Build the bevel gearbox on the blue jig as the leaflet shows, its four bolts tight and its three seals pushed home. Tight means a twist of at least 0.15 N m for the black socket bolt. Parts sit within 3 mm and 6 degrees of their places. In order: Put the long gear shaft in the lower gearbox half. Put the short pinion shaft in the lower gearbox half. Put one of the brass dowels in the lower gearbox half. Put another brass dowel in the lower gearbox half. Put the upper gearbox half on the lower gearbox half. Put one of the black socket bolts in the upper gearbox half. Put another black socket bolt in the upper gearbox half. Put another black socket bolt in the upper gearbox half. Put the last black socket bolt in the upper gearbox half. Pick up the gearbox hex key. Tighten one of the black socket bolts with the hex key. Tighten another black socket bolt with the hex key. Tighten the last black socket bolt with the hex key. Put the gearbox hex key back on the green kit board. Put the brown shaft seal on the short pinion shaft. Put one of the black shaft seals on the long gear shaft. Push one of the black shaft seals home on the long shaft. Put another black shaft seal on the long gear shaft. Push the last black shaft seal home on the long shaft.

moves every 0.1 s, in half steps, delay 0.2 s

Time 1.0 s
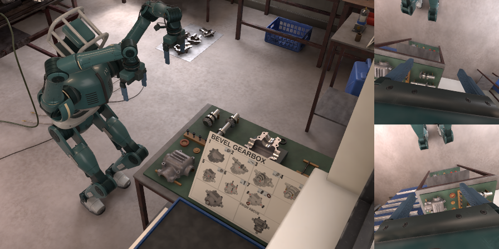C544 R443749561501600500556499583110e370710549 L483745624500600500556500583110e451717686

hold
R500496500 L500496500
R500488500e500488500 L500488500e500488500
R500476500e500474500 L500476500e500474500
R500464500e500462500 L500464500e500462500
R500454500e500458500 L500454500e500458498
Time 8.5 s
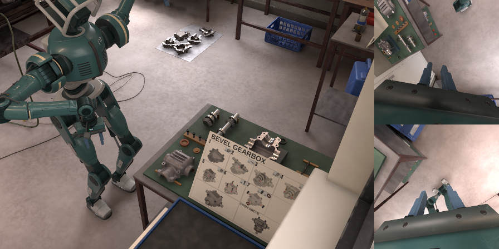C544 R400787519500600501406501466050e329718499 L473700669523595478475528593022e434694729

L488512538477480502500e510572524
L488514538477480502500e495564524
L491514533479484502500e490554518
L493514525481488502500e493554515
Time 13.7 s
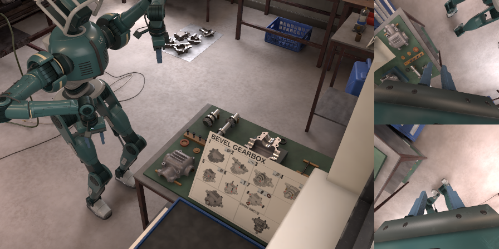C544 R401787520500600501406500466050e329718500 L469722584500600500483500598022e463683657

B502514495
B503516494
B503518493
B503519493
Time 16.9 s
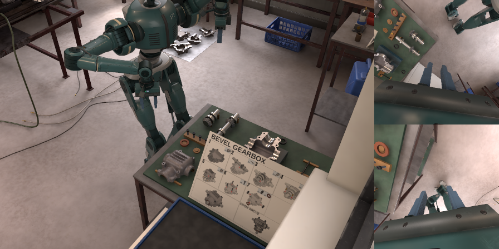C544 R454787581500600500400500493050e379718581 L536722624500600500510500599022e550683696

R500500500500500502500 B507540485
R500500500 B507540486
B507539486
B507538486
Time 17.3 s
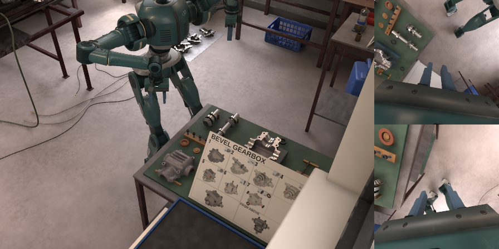C544 R464787590500600500400500498050e389718593 L548722629500600499515501599022e565683700

B507536486
B506536486
B506535487
B506534487
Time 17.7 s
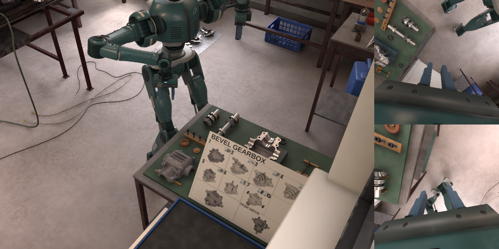C544 R474787597500600500400500502050e399718603 L559722632500600499519501598022e579683703

B506533488
B506532488
B505530489
B505528489
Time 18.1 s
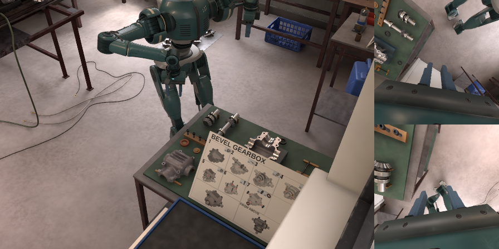C544 R483787603500600500400500506050e408718612 L570722635500600500522500597022e592683705

B504526490
B504525491
B504524491
B504522492
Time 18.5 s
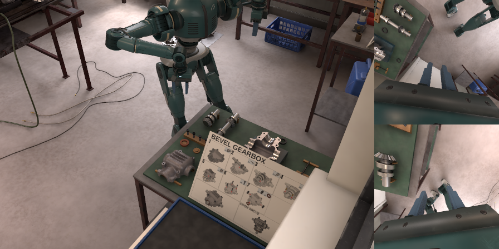C544 R490787608500600500400500509050e416718620 L578722638500600499525501597022e603683707

B504520492
B503518493
B503517494
B502515495
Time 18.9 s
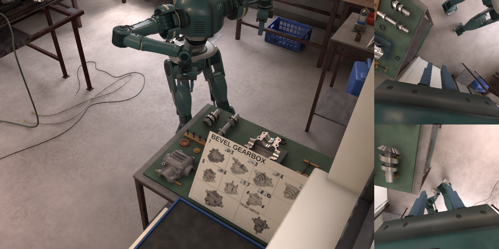C544 R496787612500600500401500511050e423718625 L585722639500600499528501596022e612683708

B502513495
B502511496
B502509497
B501507497
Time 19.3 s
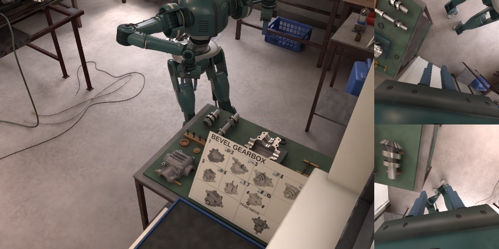C544 R500787614500600500401500513050e427718629 L589722640500600499529501596022e618683708

B501505498
hold
B501501499
B503503497
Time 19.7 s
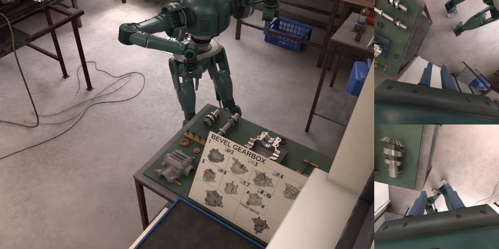C544 R502787615500600500401500513050e430718631 L591722641500600499530501595022e620683708

B507507494
B512511491
B518515487
B523519483
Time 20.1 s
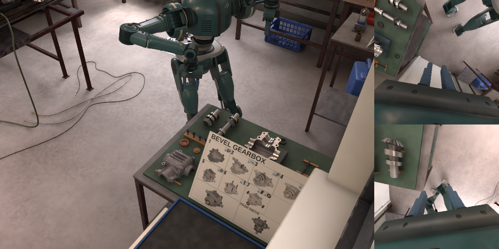C544 R502787615500600500401500514050e431718631 L591722640500600499531501595022e622683707

B527522479
B531526476
B534528474
B537531472
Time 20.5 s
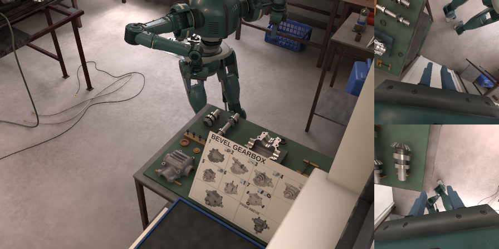C544 R509787611500600500402500520050e437718631 L599722630500600499536501593022e632683698

B540533470
B543535468
B544536466
B546537465
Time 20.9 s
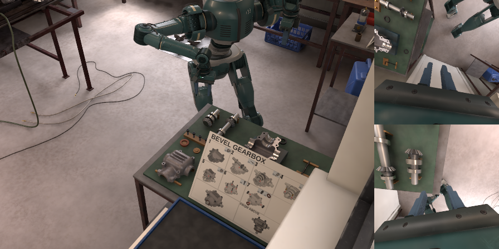C544 R518787604500600500404500528050e448718630 L610722616500600499544501590022e647683681

B547538465
B547538465
B546537465
B545537466
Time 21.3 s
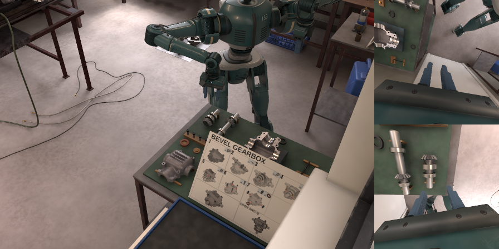C544 R528787595500600500407500538050e460718628 L621722597500600500553500585022e664683658

B543536467
B542534468
B539532470
B536530472
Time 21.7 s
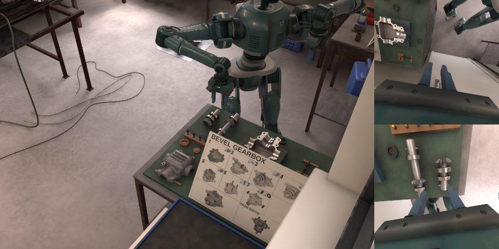C544 R537787585500600500412500547050e473718625 L630722578500600500561500579022e679683634

B532527475
B529524478
B525520482
B520517485
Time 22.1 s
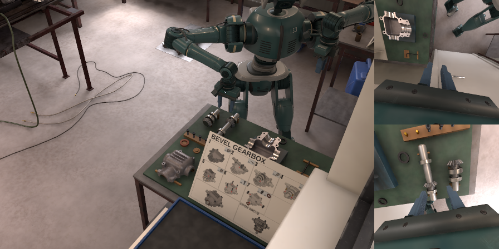C544 R543787577500600500416500553050e483718621 L635722562500600500567501574022e689683613

B515513488
B510509491
B506505496
hold
